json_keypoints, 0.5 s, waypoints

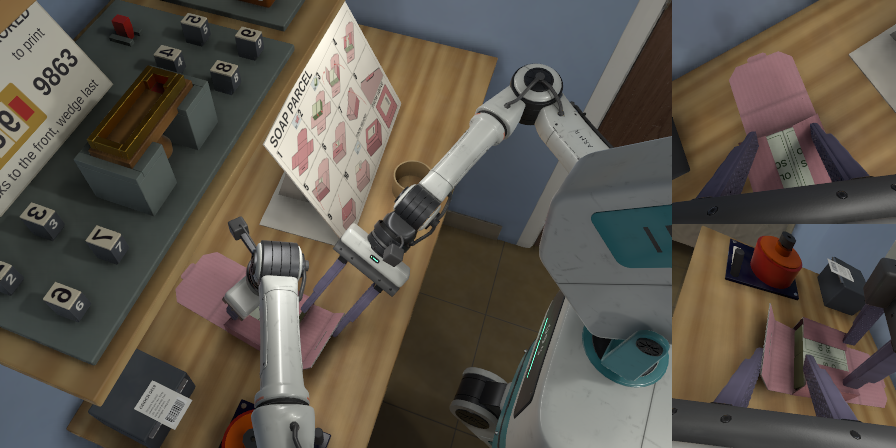R 477 36 47, 33 69 -65, 93 -11 36, 57. L 608 63 54, 37 -9 -93, -27 -96 -1, 75. Base. Camera 262 387 980, 26 -48 -84, -89 -46 -1
{"right": {"points": [438.0, -46.7, 124.4, 441.6, 40.1, 33.1, 513.2, 31.8, 60.6]}, "left": {"points": [564.0, 74.6, 164.9, 595.3, 17.2, 53.5, 620.7, 109.3, 54.2]}, "base": [0.0, 0.0, 0.000]}

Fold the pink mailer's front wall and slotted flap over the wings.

{"right": {"points": [438.7, -49.2, 112.1, 459.3, 39.4, 24.9, 525.8, 26.3, 61.3]}, "left": {"points": [564.3, 72.7, 156.7, 594.8, 17.0, 44.2, 620.0, 109.4, 46.1]}, "base": [-0.3, 0.0, 0.000]}
